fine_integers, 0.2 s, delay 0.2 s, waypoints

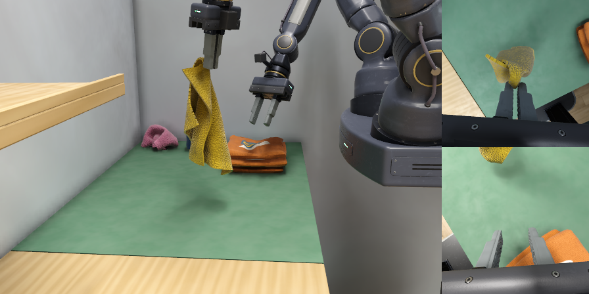R 378 -146 945, 30 47 -83, 85 -53 0, 36. L 476 96 1119, 14 -9 -99, -55 -83 -1, 6. Base. Camera 332 1102 1192, 12 -96 -25, -99 -12 -2
37838,-14639,94540,-24176,-13334,-7473,3595,47561,9550,111854,29564,-8902,2550,570,0,0,0

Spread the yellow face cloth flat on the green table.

38701,-13168,94784,-23875,-14061,-7124,3595,48158,9912,111585,30557,-5229,2675,739,-2,10,-1
